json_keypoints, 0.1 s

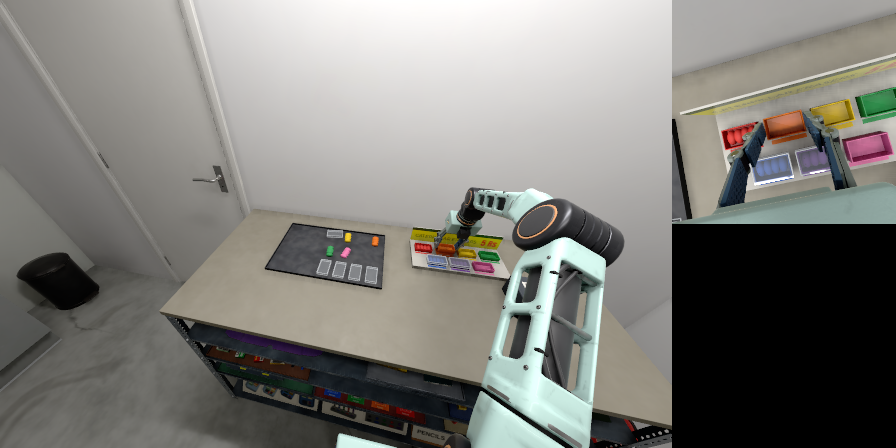R 749 -164 60, 34 0 -94, 0 -100 0, 67. Base. Camera 6 151 665, 79 15 -60, 18 -98 0
{"arm": {"points": [708.4, -163.9, 173.0, 749.1, -120.5, 60.2, 748.9, -207.3, 60.1]}, "base": [0.0, 0.0, 0.000]}

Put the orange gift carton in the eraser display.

{"arm": {"points": [707.3, -163.6, 169.5, 748.1, -120.4, 56.6, 747.8, -206.9, 56.6]}, "base": [0.0, 0.1, 0.000]}
